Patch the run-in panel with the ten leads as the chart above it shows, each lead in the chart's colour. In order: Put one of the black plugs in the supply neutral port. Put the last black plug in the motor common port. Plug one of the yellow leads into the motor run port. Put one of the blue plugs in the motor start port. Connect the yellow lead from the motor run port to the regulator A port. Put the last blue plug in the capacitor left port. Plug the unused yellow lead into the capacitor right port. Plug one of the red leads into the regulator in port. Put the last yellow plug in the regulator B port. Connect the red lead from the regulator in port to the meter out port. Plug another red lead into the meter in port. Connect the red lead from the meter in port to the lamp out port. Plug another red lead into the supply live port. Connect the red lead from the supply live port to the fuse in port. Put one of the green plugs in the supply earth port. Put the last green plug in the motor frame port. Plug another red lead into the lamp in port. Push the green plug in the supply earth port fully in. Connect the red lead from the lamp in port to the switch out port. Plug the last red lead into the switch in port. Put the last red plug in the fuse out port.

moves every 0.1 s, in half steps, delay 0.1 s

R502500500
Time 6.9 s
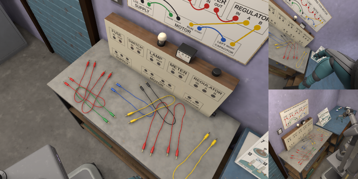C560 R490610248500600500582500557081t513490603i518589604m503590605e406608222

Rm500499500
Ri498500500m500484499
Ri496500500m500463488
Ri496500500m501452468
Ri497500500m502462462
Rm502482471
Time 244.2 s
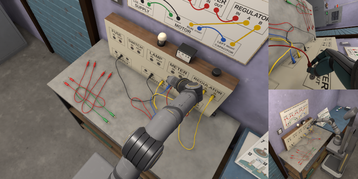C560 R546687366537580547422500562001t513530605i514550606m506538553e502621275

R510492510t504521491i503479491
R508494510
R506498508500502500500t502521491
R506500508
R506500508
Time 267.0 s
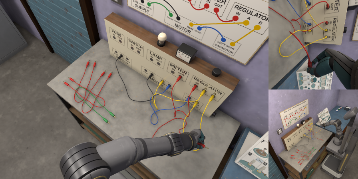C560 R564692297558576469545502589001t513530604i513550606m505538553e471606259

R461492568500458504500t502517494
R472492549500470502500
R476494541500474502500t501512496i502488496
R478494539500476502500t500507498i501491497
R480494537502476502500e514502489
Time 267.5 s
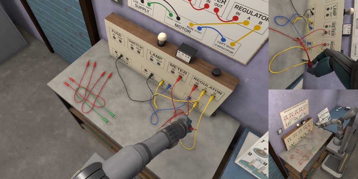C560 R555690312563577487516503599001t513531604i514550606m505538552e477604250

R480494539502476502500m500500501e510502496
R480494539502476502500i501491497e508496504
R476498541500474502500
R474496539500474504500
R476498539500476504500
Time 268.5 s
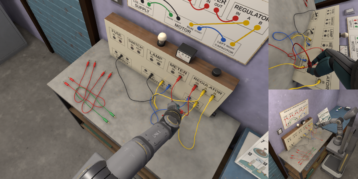C560 R546687330562578511480502598002t513530604i513550606m505538553e480605252

R446488621500432504500t501509497
R456490626500434504500t502511496i502489496
R476496631500436504500t501512496i502488496
R498500634500440504500t502514495i503486495e557566605
R516506621500450504500t502515494i503484494m500500499
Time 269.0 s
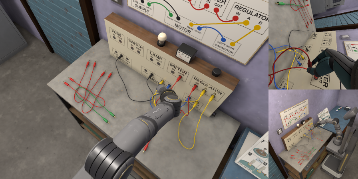C560 R535685355548580536439501579001t513530604i513550606m505538553e484610267

R527508597502466502500t502516493i503483493
R525506565502480502500t502516494
hold
R509500514
Rt502513495i500485494
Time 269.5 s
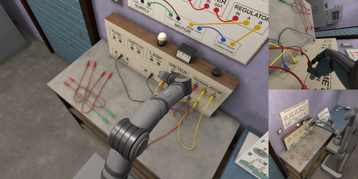C560 R538687374537581546422500562001t513531604i515550606m505538552e494622282

Rt502509497i499491497
Rt502508498i499492498
Ri501493498m500500501
Ri501492498
hold
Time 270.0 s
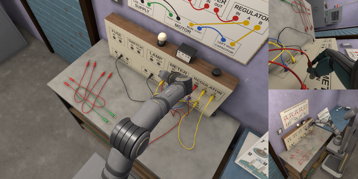C560 R538687374537581547422500562002t513530604i513551606m505538552e494623282

R502496498
hold
hold
hold
hold
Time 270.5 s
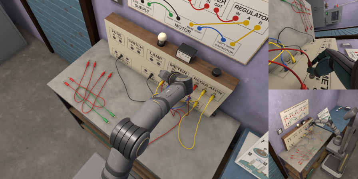C560 R538686374537581547422500562002t513530604i513551606m505538553e494623282

R506500504500494500500t501509497i502489497
R512500507500490500500
R517500511500490500500
R517500513
R513500511
R508500508m500500499
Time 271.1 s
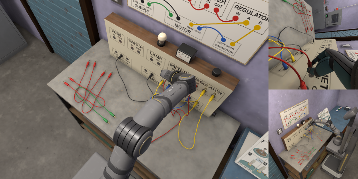C560 R540686376535581548419500558001t513530604i513551606m505538553e496625284

R506500506
R504500504
R504498504
R504498502
R504498502
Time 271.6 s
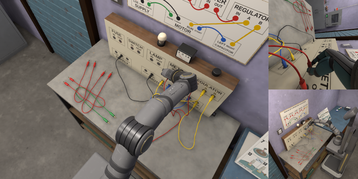C560 R541687377534581548419500558002t513530604i513550606m505538552e497627285

hold
hold
hold
R502500502
R504502504
R506502506t501510496i501489496
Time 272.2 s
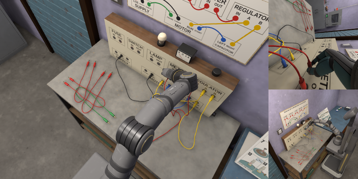C560 R541686377534580548419500558002t513530604i513550606m505538552e498628285

R508502506
R506502506t501513495i502487495
R504502506t501515495i502485495
R502500506t502517494i503483494
R502496506t502519493i504481493
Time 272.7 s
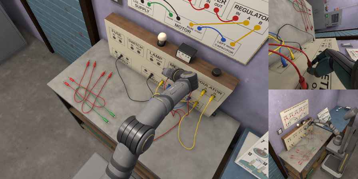C560 R542687378534581548419500558001t513530604i513550606m505538552e498629286

R504496504t502520492i504479491
R506496502t501521491i501477489
R502500502i496478489
Rt502520491
R504502502
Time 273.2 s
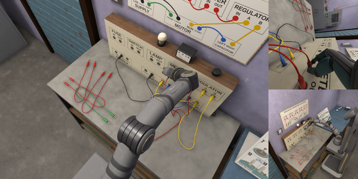C560 R542686379535581548419500558000t513531604i515550606m505538552e498629286

Rt503521491i504479491
hold
hold
Rt501511496i502489496
R502500500t499500500i500499500
R498500494502500498500t500499500i500501500
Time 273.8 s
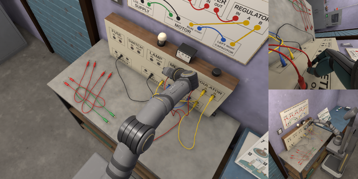C560 R542687379534581548419500558001t513530604i513550606m505538552e498630287

R489502486502502498500t500498500i500501500
R481504477504502498500t500498500i500501500
R477502471504502498500t501498500i500502500
R481502477502502498500t500495500i499505499m500499504
Ri500504499m500499503
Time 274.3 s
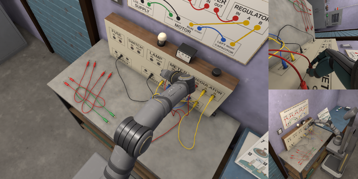C560 R540687376536579550419500559006t513527604i513553606m505538552e496626284

Rt500497500i500502499m500499507
Rt500499500m500500504
hold
Rm500500502
R502498498t500505500i500496500m500500504
R502496498
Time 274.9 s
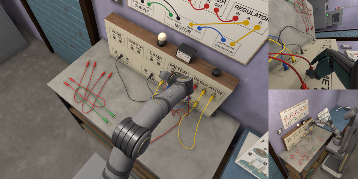C560 R539687375537579549420501559010t513523604i513555605m506537559e495624283

R502496498502500500500i500496500
R502496498t499504500i500495500
Rt499504500
Rt500504500i501495500
Rt500504500i501495500
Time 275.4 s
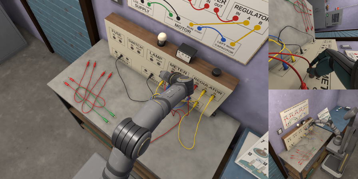C560 R539687375537579550419500559000t512530604i513549605m506537562e495623282

Ri500499500
R504500502t501508497i501492497m500500499
R508498508t502515494i503485493m500500497
R510498510t502520491i504480490
R514496509t502520491i504480490m500500497
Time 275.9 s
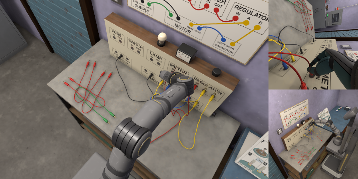C560 R539687375537579550419500559000t514532604i515547605m506537561e495624283

R514498509t501523489i503477488m500500497
R516498509t502526487i505475486
Rm500500497
hold
R510500506m500500497
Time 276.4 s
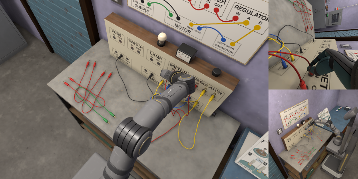C560 R540686376536579550419500559000t515533604i514546605m506537556e496625284

hold
hold
Rm500501498
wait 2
R504500500t501522489i504478489
R500500496t500509495i502491495m500499504
R498500496t498493500i499506500m500497505
R496496494t499487501i499512501m500499505
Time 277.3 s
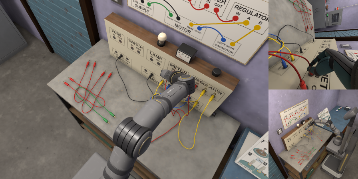C560 R540686376537579550419500559000t514533604i514547605m506537555e496625283

R491478486498500502500t499486501i498513501
R483458471496502504500m500500502
R469446437485504517500t500496500i500503500m500500502
R454448406471508529500
R448478380460510542500m499501503
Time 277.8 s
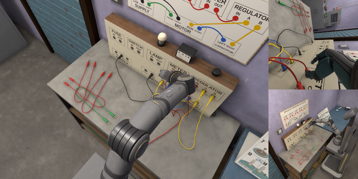C560 R537681370534582546420499560016t513519604i513560606m506536560e493621280

R448516368452512550500i500499500
R452550368447512555500m500500502
R456566370445512557500m500500501
R458572374443512559500
R458576376443514559500
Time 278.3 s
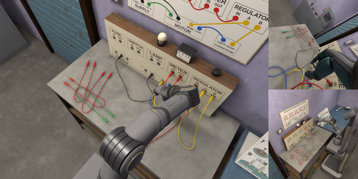C560 R526686344505599515427494568016t513519604i513559606m505536562e490614273

R460578378443514559500
R458580378443514557500
R460586378445512557500
R460594382445512557500
R465610396449512554500
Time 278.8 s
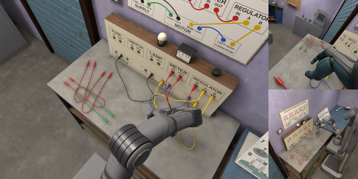C560 R516702318467592478436495577016t513519604i513559606m505536562e495618276

R470622413452512550500
R479622439462510538500
R486610461473506527500
R493588478
R495568488494502506500
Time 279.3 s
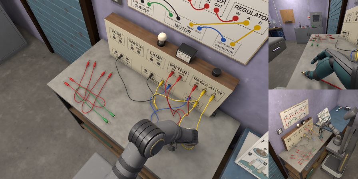C560 R510724303440568458442499582016t513519604i513559606m505536562e506634285

R500548496
R500532498
R500518500
hold
hold
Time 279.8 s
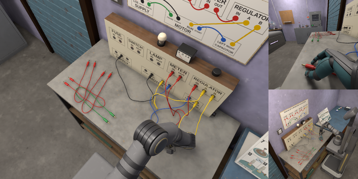C560 R510733302439567458443500582016t513519604i513559606m505536562e510642288

Rt499501500
hold
Rt498501500
Rt499505500i499495500
hold
Ri500494500
Rt499504500i500492499
Rt499504500i500492499
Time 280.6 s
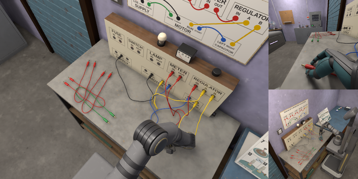C560 R510733302439567458443499582010t513524604i513556606m505536562e510642288

Rt499504500i500492499
Rt499505500i500494500
Rt499505500i501495500
Rt499502499i500498499
R500504498t499507497i501493497m500500499
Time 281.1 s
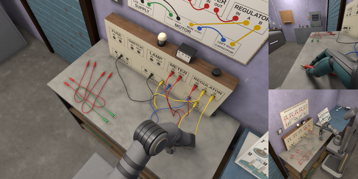C560 R510733302439567458443500582003t514527605i514549606m505537562e510642288

Rt500512496i502488495m500500497
Rt500515495i502485494
Rm500500497
Rm500500497
R502504500
Rm500500497
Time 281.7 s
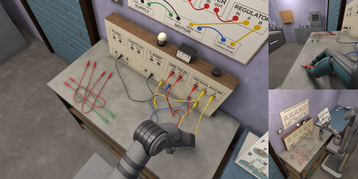C560 R510733302439567458443500582002t514528604i513548605m505537558e510642288

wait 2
R502494500m500500498
R502476500
R504448506498510500500
R505418516496532502500t500510497i501491497m500500498
R505402530494552504500t500506498i501494498m500501498
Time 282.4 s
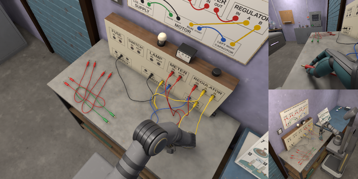C560 R510730302439567458443500582002t513528604i513548605m505537555e509640287

R506402544492568504500m500501499
R507414554490574504500
R505428564490576506500t501507498
R503442570490578506500
R501452574490578506500
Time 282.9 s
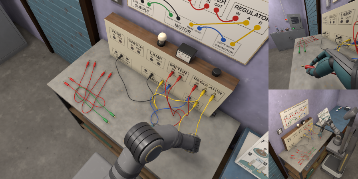C560 R511712312425564484483504598003t513527604i513548605m505538553e503625279

R501460574490578506500
R501464574492578504500
R501466574492576504500
R499466574492578504500t501509498i501493498
R499466572490576506500t502510497i502491497
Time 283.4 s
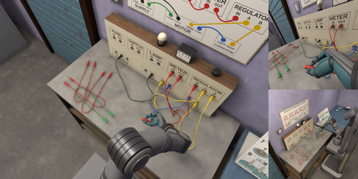C560 R511704328424561522535511593003t513527604i513548605m505538553e493615272

R497466572490578504500t502512496i502490496
R497466574490578504500t502512496i502488495
R497466574490578504500t502514496i502486495m500500499
R497466570492574504500t502514495i502486494
R497468566492568504500
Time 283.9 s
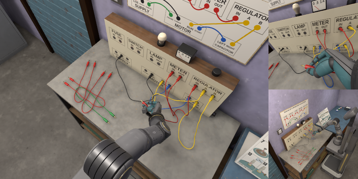C560 R511697344443561555577518561002t514528604i514548605m505538553e482608263

R497472562492564504500
R495476558490560504500
R495478556490558504500
R493474560492558504500
R495466570494562504500e359556571
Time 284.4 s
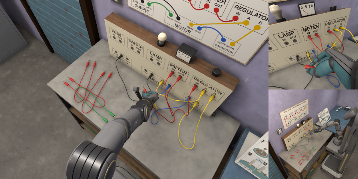C560 R511692357469564570595523520002t514528604i513548605m505538553e472608264

R496456584494570502500e364578581
R500454592494574502500e388596589
R509460596492578500500e427612604
R523476595492578502500
R538494588492574502500
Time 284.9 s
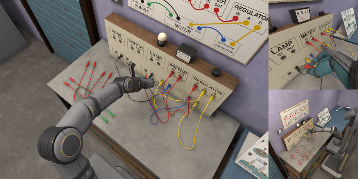C560 R511685373502568574593526474002t514528604i513548605m505538553e449622280

R549512566494556502500
R550520542496536502500
R535516518498518502500
R520506507
Rt501510497i502491497
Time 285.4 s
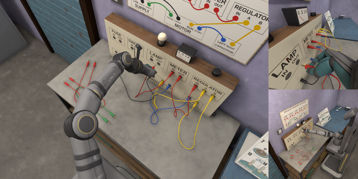C560 R520686386527571565576526440002t514528604i513548605m505538553e455641298

Rt501506498i501495498
Rm500500501
Ri500494498
hold
hold
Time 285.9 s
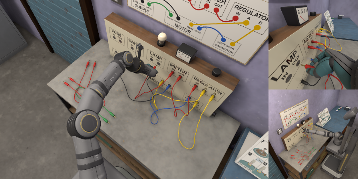C560 R521686386527571565575526440003t514528604i513549605m505538553e456642298

R502500500
R506500504500502500500t500508498i501491497
R512500507498506500500
R515500511
R515502511m500500499
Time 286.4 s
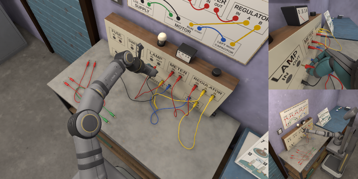C560 R522686387528571564575526439003t514528604i513549605m505538553e457643299

R510502510
R508500508
R506500506
R504500506
R506502504
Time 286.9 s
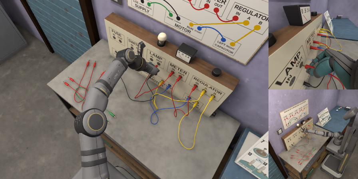C560 R523687389529572563574525438003t514528604i513548605m505538552e461646301

hold
hold
hold
R506498502
Rt502509497i502491497
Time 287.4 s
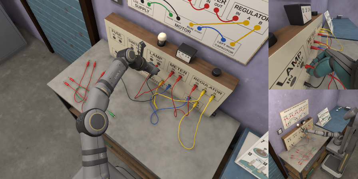C560 R524687389529572563574525438003t514528604i513548605m505538552e462646301

R508500504
R508500504t502511496i502488496
R508502506t502513496i502486495
R506502508t502515495i502484494
R506500508t503517494i503482492
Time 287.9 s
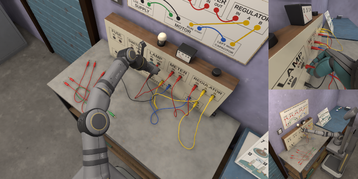C560 R525687390529572563574525438002t513529604i513548605m505538552e463647302

R504498508t504519493i504480491
R506496506t504519492i504479490
R506498504
hold
R506500502
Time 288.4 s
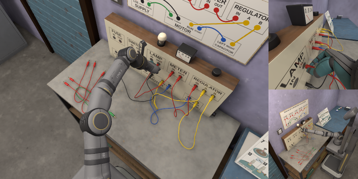C560 R525687391529572563574525437001t514529604i513548605m505538552e464648302

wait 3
R504500500500500502500t502510497i502489496
Rt501500500i500499500
R500500494498500504500t500499500i500501500
R494500490494498504500t500499500i500502500
R487500483492498508500t500499500i500502500
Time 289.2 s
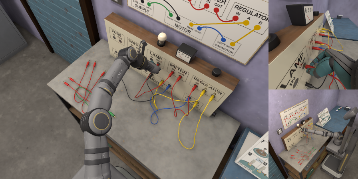C560 R525687391528572563574526437004t513527604i513549606m505538552e465648302

R483500479490496508500t500498500i500502500
R487500483492498506500t500497500i500503500
hold
Rt500499500m500500501
Ri500502500m500500502
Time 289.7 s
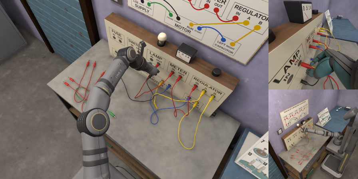C560 R522687388524576560574526437008t514524604i513553605m505538552e463645301

R502498498t499500500m500499506
Ri499501500m500498506
Rt499504500i500495500m500499508
R502496498500500502500
Ri501494500
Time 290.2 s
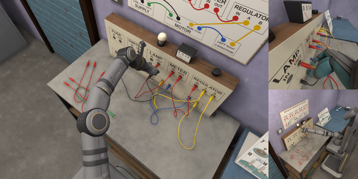C560 R522687388524577559574525437008t513525604i513554606m505536559e463645301

Rt500504501i500494500
Rt500503500i500494500
Rt500504500i501494499
Rt500504500i500499499
Rt501508498i502491497m500500499
